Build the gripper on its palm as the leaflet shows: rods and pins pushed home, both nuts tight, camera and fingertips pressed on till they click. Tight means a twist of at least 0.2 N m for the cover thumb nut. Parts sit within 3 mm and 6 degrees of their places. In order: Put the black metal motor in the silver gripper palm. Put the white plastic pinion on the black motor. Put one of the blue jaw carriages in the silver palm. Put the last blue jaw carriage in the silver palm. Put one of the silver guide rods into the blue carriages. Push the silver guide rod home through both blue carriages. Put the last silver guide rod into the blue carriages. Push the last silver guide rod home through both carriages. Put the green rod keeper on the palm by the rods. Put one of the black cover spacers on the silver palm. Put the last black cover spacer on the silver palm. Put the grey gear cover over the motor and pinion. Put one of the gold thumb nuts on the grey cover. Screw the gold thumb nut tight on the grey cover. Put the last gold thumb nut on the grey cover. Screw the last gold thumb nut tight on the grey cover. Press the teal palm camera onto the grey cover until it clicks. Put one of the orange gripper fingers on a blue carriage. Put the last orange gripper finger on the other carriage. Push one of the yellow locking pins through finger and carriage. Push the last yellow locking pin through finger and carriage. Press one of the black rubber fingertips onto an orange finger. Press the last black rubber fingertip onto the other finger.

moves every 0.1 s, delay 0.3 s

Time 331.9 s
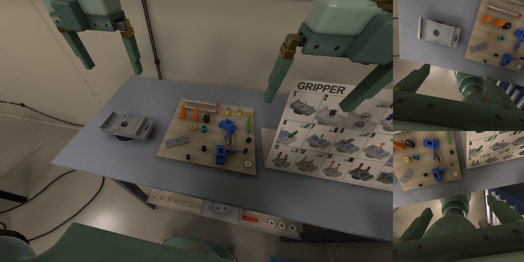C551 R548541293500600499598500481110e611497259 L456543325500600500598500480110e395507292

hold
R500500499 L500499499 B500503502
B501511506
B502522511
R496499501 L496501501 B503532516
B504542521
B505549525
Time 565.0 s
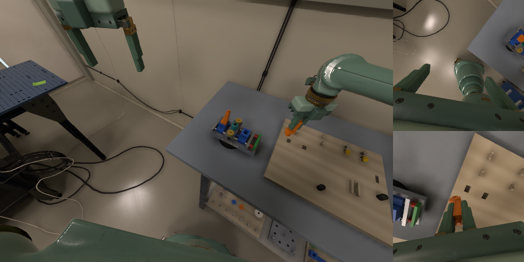C551 R592603332500600499599500511013e621538266 L456543328500600500598500480110e397500289

R471490500500456500500
R470490500500456500500
R470490500500456500500
R471491500500456500500
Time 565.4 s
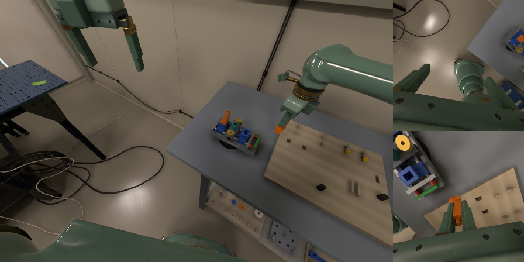C551 R580598332500600499572500569013e617538270 L456542328500600500598500480110e397500289

R471492500500456500500
R471493500500456500500
R472494500500456500500
R473496500500456500500
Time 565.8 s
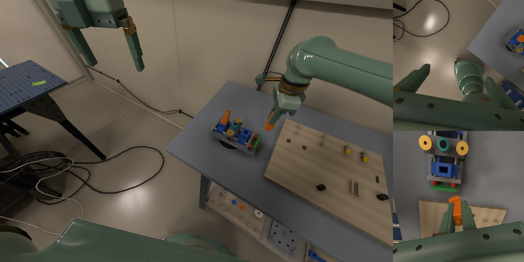C551 R567594332500600500515500599013e612539275 L456542328500600500598500480110e397500289

R476499500500457500500
R480502499500460500500
R486506499500470501500
R493510499500482501500
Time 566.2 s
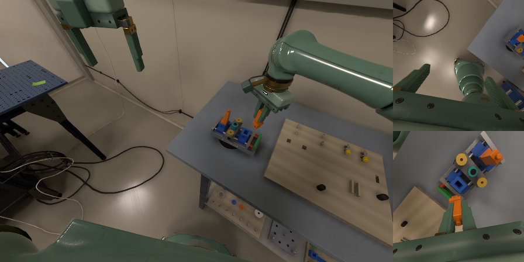C551 R555592332500600500451500587013e605542280 L456542328500600500598500480110e397500289

R498511500500492500500
R500510500
R500506500
R500502499
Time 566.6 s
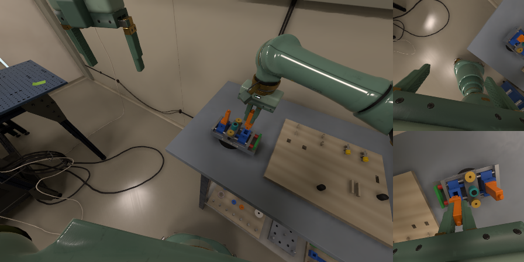C551 R549594332499600499418500557013e601547282 L456542328500600500598500480110e397500289

hold
hold
hold
R500503499500499500500
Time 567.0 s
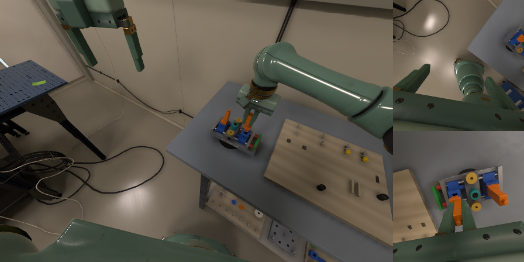C551 R549597332500600499417500556013e600549282 L456542328500600500598500480110e397500289

R500507499
R500508499
R500506499501500500500
R500506499
R500508499
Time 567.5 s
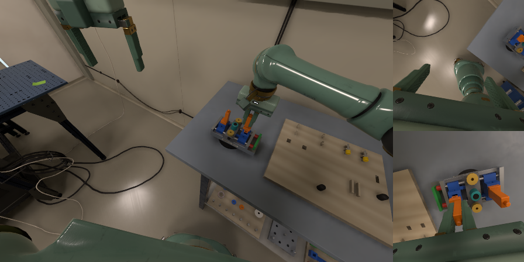C551 R549599332500600499416500555013e600550282 L456542328500600500598500480110e397500289

R500509500
R500508500
R500505499
R500503499
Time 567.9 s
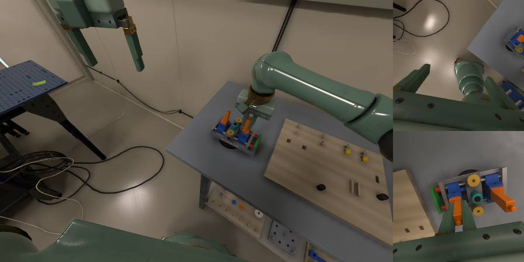C551 R549601332500600500416500555013e601552281 L456542328500600500598500480110e397500289

hold
hold
R500501500
R500500500500500500514
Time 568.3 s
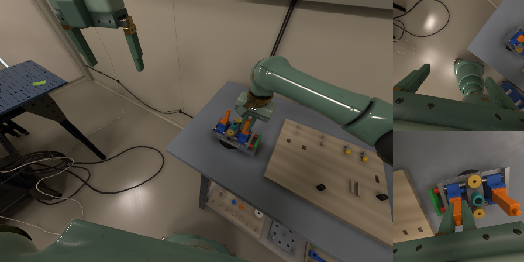C551 R549604332500600500416500555013e600553281 L456542328500600500598500480110e397500289

R500500500500500500508
hold
hold
R500498499
R500492499
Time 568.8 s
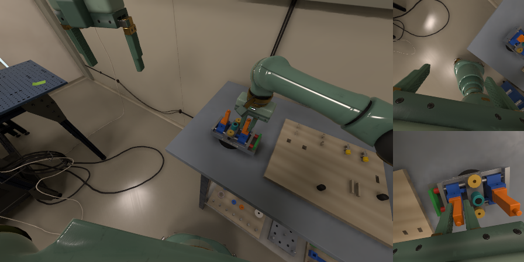C551 R549604332500600500416500555021e600553281 L456542328500600500598500480110e397500289

R500484500500501500500
R500475499500504500500
R500468499500508500500
R501459499499515501500
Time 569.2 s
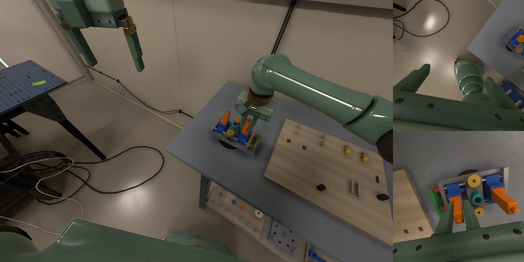C551 R549602332500600500416500555021e600553281 L456542328500600500598500480110e397500289

R503451500498521501500
R509447501498527501500
R516451501499532502511
R529462503499537502500
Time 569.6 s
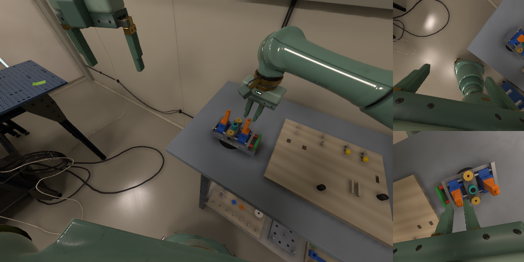C551 R549587332499600499427500568021e601543282 L456542328500600500598500480110e397500289

R541476505498539503500
R548492505499537503500
R551505504500535502500
R552512501500533502500
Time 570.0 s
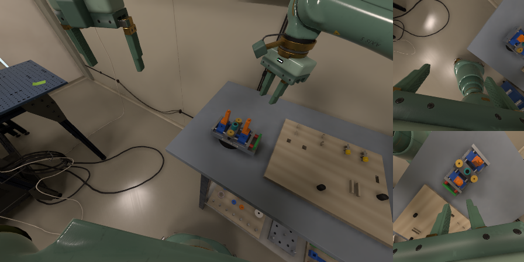C551 R556570333497600499461500592032e605527279 L456542328500600500598500480110e397500289

R552514497500533502500
R550515493500532502500
R549516490501532502500
R549515487501532501500
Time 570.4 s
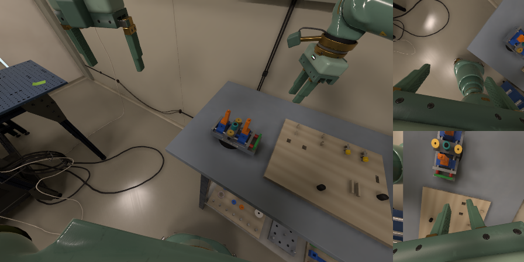C551 R580571335492600501519500598032e615526271 L456542328500600500598500480110e397500289

R549515485501531501500
R549516483502531501500
R548517482502531501500
R548516481502532501500
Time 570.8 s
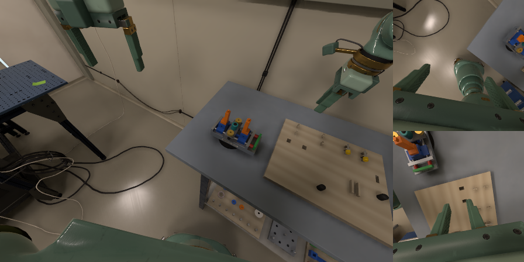C551 R601578330491599506563501578032e625529259 L456542328500600500598500480110e397500289

R548516482502532501500
R548516481502531501500
R549517481502531500500
R549518481502532500500
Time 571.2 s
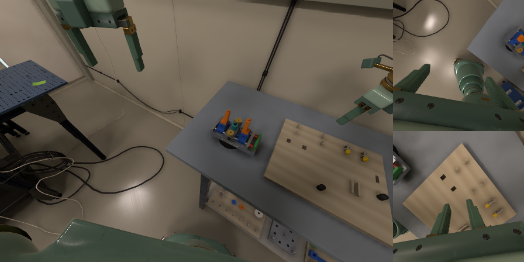C551 R622585323494599512591500541032e633533245 L456542328500600500598500480110e397500289

R547519482502532500500
R546522482502533499500
R543526483502533499500
R533530487502529499500
